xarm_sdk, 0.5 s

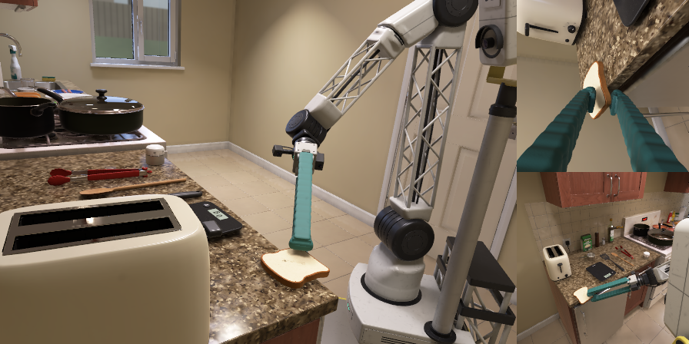R 372 509 13, -10 90 -43, 5 -42 -90, 29. Camera 339 1217 408, 18 -93 -32, -97 -21 8
arm.set_servo_cartesian([371.8, 509.2, 12.9, -115.2, -0.1, 6.5])
arm.set_gripper_position(132)

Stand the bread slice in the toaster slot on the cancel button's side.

arm.set_servo_cartesian([372.0, 508.9, 19.1, -115.0, -0.2, 6.4])
arm.set_gripper_position(40)
